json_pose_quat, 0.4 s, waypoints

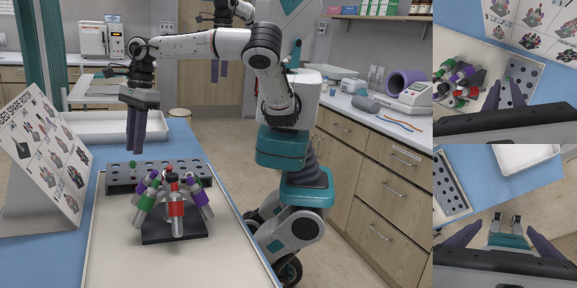R 299 57 281, 0 0 -100, 0 -100 0, 128. L 417 496 142, 5 15 -99, 85 -52 -3, 25. Base. Camera 13 1221 486, 22 -90 -37, -96 -26 6
{"right": {"position": [0.299, 0.057, 0.281], "rotation": [0.000, -1.000, 0.000, 0.000], "gripper": 0.128}, "left": {"position": [0.417, 0.496, 0.142], "rotation": [0.053, -0.870, -0.487, -0.059], "gripper": 0.025}, "base": [0.000, 0.000, 0.000]}

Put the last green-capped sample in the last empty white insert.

{"left": {"position": [0.423, 0.492, 0.099], "rotation": [0.045, -0.862, -0.499, -0.073]}}
